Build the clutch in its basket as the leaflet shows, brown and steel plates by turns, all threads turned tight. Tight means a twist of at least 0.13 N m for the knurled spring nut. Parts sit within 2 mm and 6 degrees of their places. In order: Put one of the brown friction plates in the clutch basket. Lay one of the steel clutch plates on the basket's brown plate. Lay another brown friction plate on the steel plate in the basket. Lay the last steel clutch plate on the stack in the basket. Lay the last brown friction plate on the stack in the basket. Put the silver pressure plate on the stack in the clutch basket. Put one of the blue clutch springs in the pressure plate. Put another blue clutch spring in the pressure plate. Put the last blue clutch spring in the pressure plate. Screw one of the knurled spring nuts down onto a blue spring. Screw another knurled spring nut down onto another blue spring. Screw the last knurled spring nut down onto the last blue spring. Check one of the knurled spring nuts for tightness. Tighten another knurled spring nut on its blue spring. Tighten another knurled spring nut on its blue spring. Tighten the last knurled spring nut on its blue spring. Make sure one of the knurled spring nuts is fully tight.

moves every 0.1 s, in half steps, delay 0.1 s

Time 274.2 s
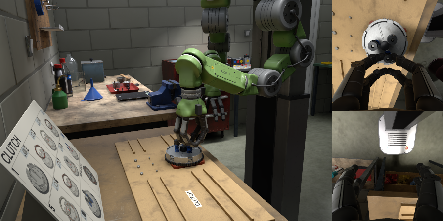C514 R550590574500600500537500407126t518426647i518574647m482574647r482426647e575550643 L518582469499600500589500545011t519513646i518486646m482495643r482505643e584541501

hold
L502500499500500500500
hold
hold
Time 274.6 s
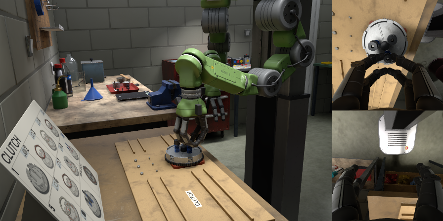C514 R550590574500600500537500407126t518426647i518574647m482574647r482426647e575550643 L518582469499600500589500545011t519513646i518486646m482495643r482505643e584541501

hold
L502500499
hold
Lm500523485r500477485
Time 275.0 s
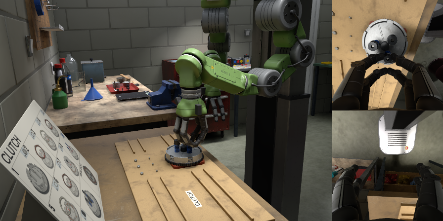C514 R550590574500600500537500407126t518426647i518574647m482574647r482426647e575550643 L518582469499600500589500545011t519513646i518486646m482495643r482505643e584541501

Lm500522485r500478485
Lm500522486
Lt500487494i500520491m500511493r500489493
Lt500499500i500502500m500498500r500502500
Lt500501500i500499500m500496501r500504501
Lt500501500i500499500m500495501r500505501
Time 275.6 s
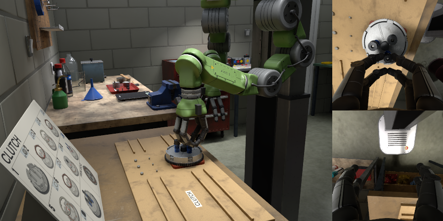C514 R550590574500600500537500407126t518426647i518574647m482574647r482426647e575550643 L518581469499600500589500545013t519515647i518485647m482493643r482506643e584541501

Lt500501499i500498499m500496500r500504500
Lt500502499m500496500r500504500
Lt499506500i500494500m500491502r500509502
Lt499507500m500490502r500510502
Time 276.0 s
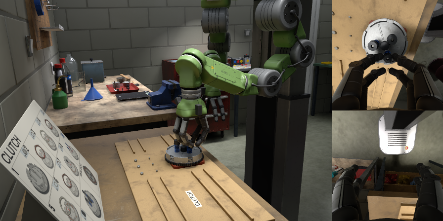C514 R550590574500600500537500407126t518426647i518574647m482574647r482426647e575550643 L518582469500600500589500545018t519517646i518483646m482488643r482511643e584541501

Lt499504500i500496500m500491502r500509502
Lt500501500i500499500m500495502r500506502
Lt500499500
hold
